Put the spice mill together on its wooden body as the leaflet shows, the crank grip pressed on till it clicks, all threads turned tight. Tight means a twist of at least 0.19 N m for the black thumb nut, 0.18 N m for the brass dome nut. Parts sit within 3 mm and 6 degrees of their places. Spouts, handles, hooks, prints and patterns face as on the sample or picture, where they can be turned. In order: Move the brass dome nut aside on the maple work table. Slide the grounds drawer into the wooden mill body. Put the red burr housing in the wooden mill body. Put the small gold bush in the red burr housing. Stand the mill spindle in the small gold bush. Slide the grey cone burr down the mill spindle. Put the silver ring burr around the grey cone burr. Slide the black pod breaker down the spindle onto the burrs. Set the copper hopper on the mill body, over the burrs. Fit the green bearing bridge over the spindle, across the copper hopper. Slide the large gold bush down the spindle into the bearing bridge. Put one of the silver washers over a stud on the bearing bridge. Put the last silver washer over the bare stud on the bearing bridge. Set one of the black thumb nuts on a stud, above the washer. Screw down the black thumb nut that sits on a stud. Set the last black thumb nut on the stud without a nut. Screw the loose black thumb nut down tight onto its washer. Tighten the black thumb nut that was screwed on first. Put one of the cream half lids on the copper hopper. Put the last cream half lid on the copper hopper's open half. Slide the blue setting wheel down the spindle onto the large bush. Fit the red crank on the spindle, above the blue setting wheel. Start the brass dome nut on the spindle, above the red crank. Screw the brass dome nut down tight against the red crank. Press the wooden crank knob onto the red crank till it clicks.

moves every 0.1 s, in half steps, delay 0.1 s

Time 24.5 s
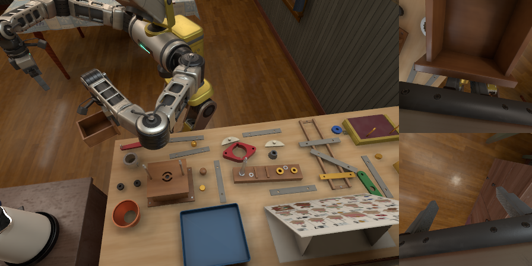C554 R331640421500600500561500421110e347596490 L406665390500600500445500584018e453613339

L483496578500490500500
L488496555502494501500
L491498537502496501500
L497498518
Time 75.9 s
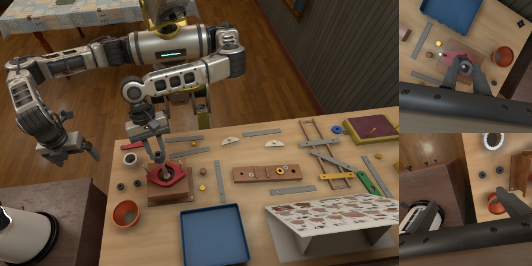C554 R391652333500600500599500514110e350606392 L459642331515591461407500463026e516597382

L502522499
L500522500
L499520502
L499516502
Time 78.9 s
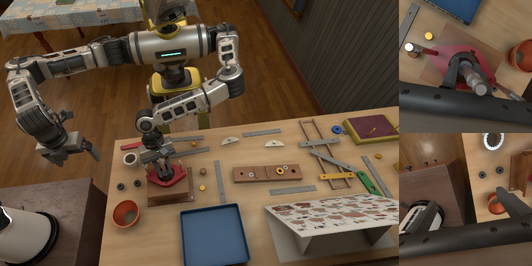C554 R391652333500600500599500514110e350606392 L459674330515591461407500463026e517612379

hold
hold
hold
R501502502501504498468 L500484500
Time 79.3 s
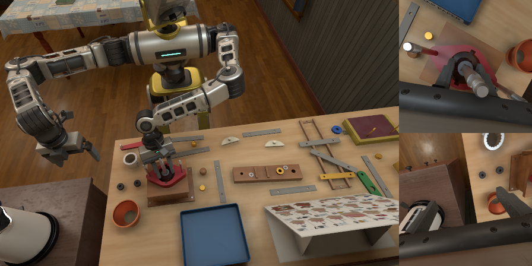C554 R391652333500600500599500514110e350606392 L459674330515591461407500463039e517613379

R507506506501514496500 L500460500
R511510512500524494500 L500434500
R516514515500530494500 L500412500
R518518518500534492500 L506398500
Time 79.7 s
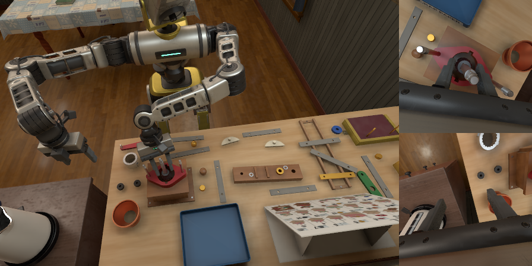C554 R393654336504600500600496499078e349608393 L459662330515591461407500463039e517606380

R519518520503536490500 L513396500502500501500
R519516520503536490500 L527402500506500502500
R520516518503536490500 L546412499508500502500
R520516518505536491500 L570432498512500503500
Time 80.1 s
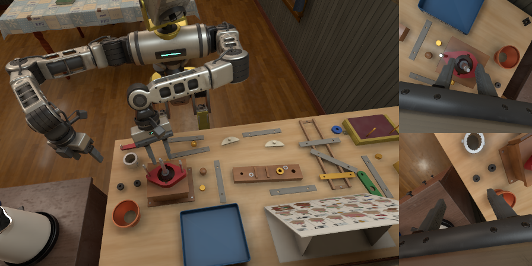C554 R397657339510600500597491476078e347610396 L463643331514592463407500463039e521597382

R520516518505536491500 L587458496515500506500
R518518518505536491500 L597484495517500507500
R518518518505536489500 L601506498517500507500
R520516518507536490500 L601520498517498505500e574514518
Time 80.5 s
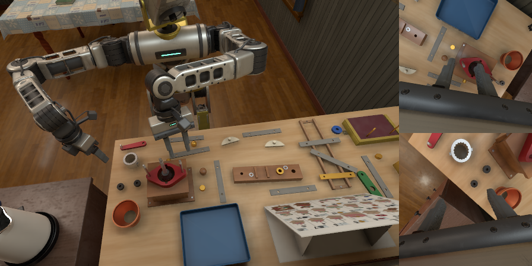C554 R401661343516599500586486451078e345612398 L482635330510596473407500464039e537596385

R520516518507536490500e495500509 L601530496515500505500
R518516518507534492500 L599534496515500506500
R517516520509534492500 L597538497517500507500
R517518520509534490500 L597538497517500505500
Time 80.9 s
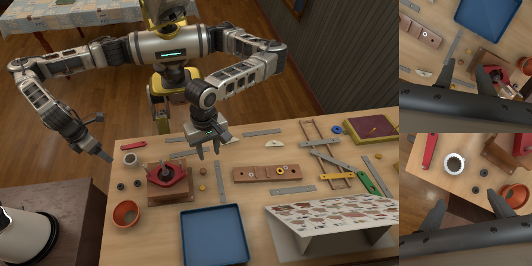C554 R405664347523597500569483429078e343613400 L503642329506599484407499463039e551601389

R518518518509536490500 L597536497515500505500
R520516518511536491500 L590532499513500506500
R520516518511534491500 L578528498513500506500
R519516520511534491500 L561524499512500503500
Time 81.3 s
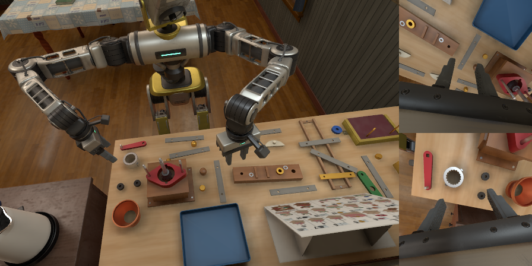C554 R409668351530596500547485413078e342614403 L523649329501600495407499464039e559607393

R517516520511534491500 L542516500
R518516518512534489500 L525508499504498501500
R518518518514534489500
R518520518513532491500 L501500498501500498500
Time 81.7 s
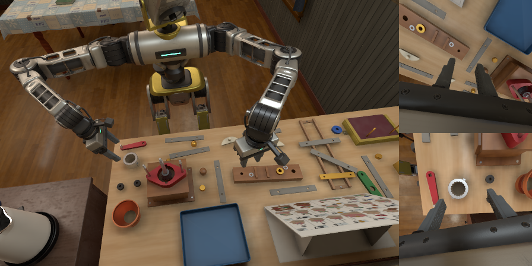C554 R413672355536593500522491403078e341616405 L531652329499600500407500463039e561608393

R518524518513530491500 L498500499
R514532515511526493500
R509544511507518496500
R505544506505508497500
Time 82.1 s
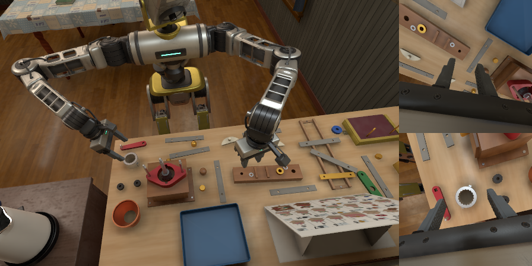C554 R416678358541591499501499400078e340618406 L531652329500600500407500463039e561608393

R502534501
R500520500
R500510500
R500502500
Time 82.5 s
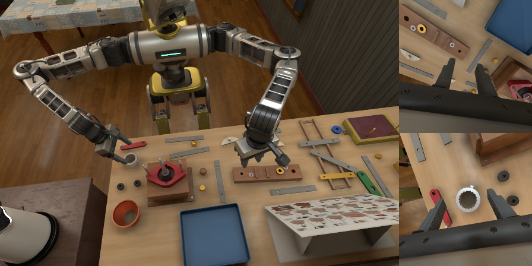C554 R417684359542591500499500400078e340619405 L531652329500600500407500463039e561608393

hold
hold
R498500499500508500500
R498502499500516500500
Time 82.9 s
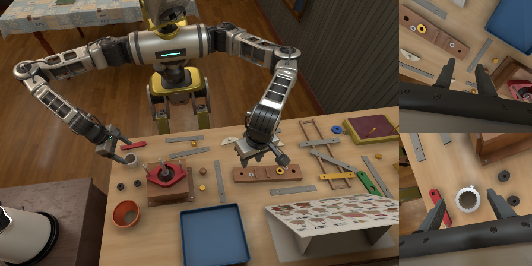C554 R416684359542591498496500400078e340619406 L531652329500600500407500463039e561608393

R498506499500524500500
R498512499500528500500
R498526501500524500500
R498540499500516500500
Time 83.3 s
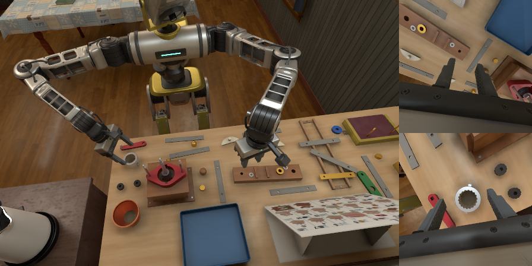C554 R416688359541591491478500402078e339620408 L531652329500600500407500463039e561608393

R500544500500508500500e503502490
R500540500e503502488
R500528500e502502492
R500520500e502502494
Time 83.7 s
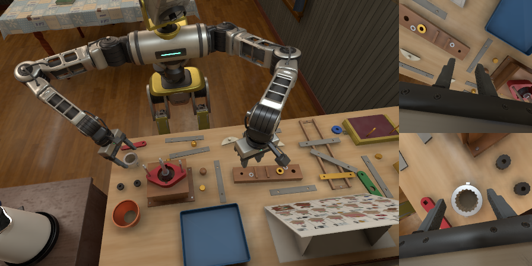C554 R416695359541591490476500403078e340621406 L531652329500600500407501463039e561608393

hold
hold
hold
R500500500500500500460
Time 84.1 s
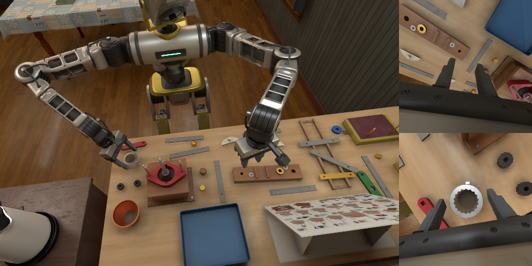C554 R416696359541591490476500403078e340621405 L531652329500600500407500463039e560608393

R500500500500500500460
R500500500500500500460
R500500500500500500490
R500500500500500500490
R500500500500500500490
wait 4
R500474500
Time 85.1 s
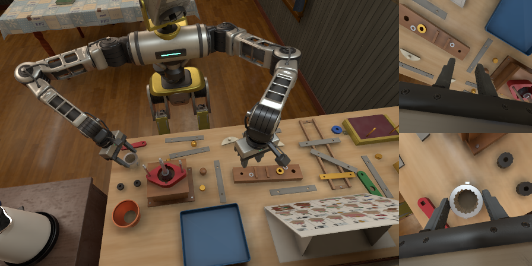C554 R416696359541591490476500403062e340621405 L531652329500600500407500463039e560608393

R500446500
R506416495498504499500
R512400493500508500500
R521394485501514502500
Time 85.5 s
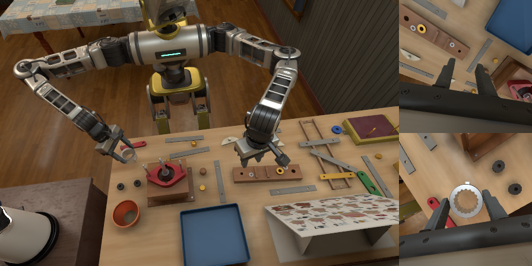C554 R417678358540591489472500404062e339619408 L531652329500600500407500463039e560608393

R533396480501518502500
R543404473501524502500e526458455
R549410469501530502500
R553414463501534504500
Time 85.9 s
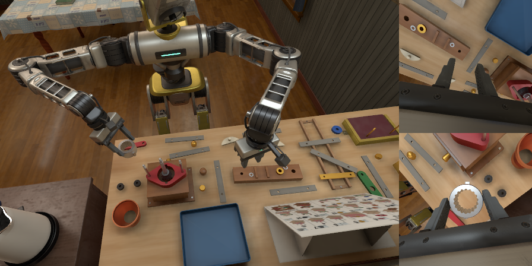C554 R427659352535592483454501411062e344611399 L531652329501600500407501463039e560608393

R557418463501536502500
R559420463500538500500
R557422463498538499500
R557424463498536501500
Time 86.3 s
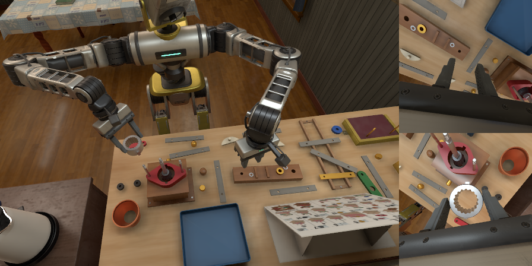C554 R437644345529593475434500424062e356600388 L531652329501600500407501463039e560608393

R557428463498536499500e569440464
R559436463496536499500
R556446464497538497500
R557464463497538497500
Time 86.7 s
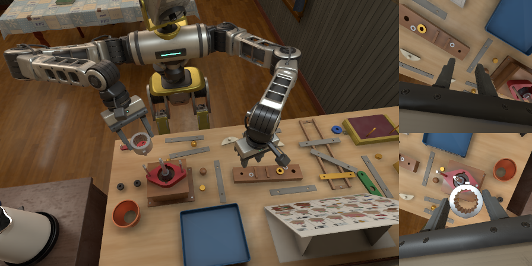C554 R450631337521592467417499445062e371588381 L531652329501600500407501463039e561608393

R554488464495534496500
R541534473495526496500
R526576483497516497500
R511600493498508499500
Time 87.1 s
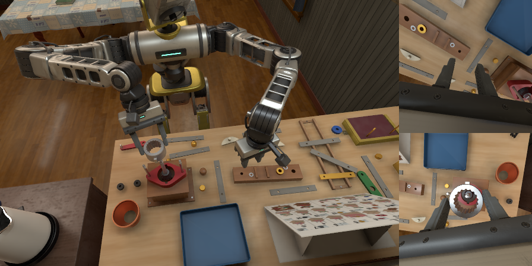C554 R459640330516591461407500463062e382588375 L531652329501600500407501463039e561608393

R502602499e503532484
R499592502e500530487
R499578502e500530487
R499556502e501524490
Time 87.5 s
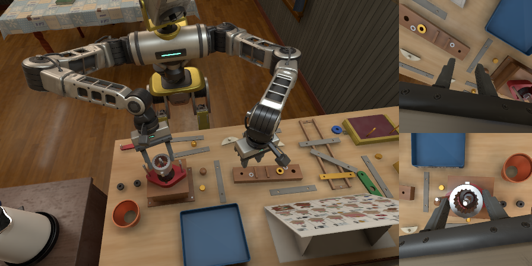C554 R459657330515590460407500464062e383595372 L531652329500600500407500463039e561608393

R499536502e500516494
R499522502e501508496
R499514502e501504498
R499506502e500502500
